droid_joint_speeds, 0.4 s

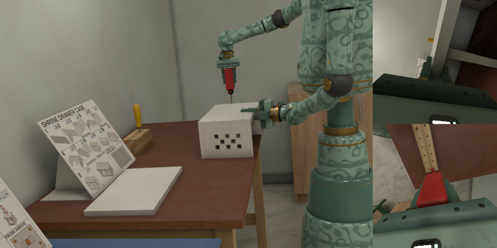R joints 53 64 -63 67 105 -91 -59, 440 -540 1017, 0 0 -100, 100 -7 0, 42. L joints 2 5 -62 72 -97 -53 46, 363 -52 939, 94 -34 0, 0 0 -100, 17. Torso joints 507. Base. Camera 298 1729 1297, 17 -96 -21, -98 -15 -11

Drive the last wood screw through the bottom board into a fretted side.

[-0.04, -0.03, 0.00, -0.04, -0.04, 0.07, -0.04, 0.71, 0.00, 0.00, 0.00, 0.00, 0.00, 0.00, 0.00, 1.00, 0.000, 0.000, 0.000, 0.000]
